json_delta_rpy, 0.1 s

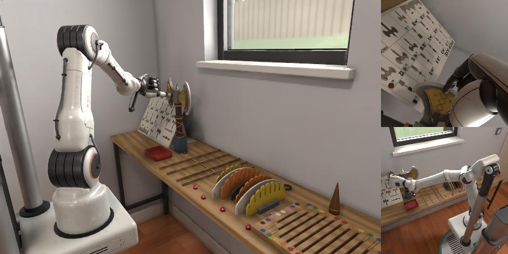R 628 503 302, 95 -11 -28, 12 99 -1, 29, tips 21 34 177, 22 106 178, 9 63 97, -14 59 86, -31 57 79. Base. Camera -50 -785 555, 51 81 -29, 84 -55 -4

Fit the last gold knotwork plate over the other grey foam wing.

{"arm": {"position": {"x": 0.3, "y": 1.8, "z": 0.1}, "grip": 0.31, "thumb": {"thumb_x": -0.1, "thumb_y": -1.3, "thumb_z": -0.1}, "middle": {"middle_x": 0.0, "middle_y": 0.3, "middle_z": 1.4}, "little": {"little_x": 0.4, "little_y": -0.6, "little_z": 1.7}}}
